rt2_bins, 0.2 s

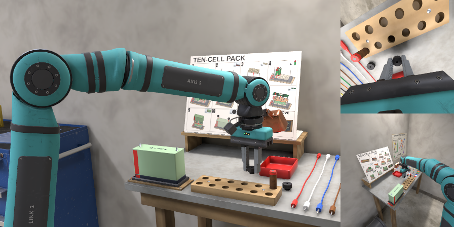R 703 12 53, 0 0 -100, -46 89 0, 24. Base. Camera 140 -806 412, 36 91 -19, 92 -38 -7

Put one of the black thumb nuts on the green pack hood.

0 118 134 146 128 128 155 223 128 128 128
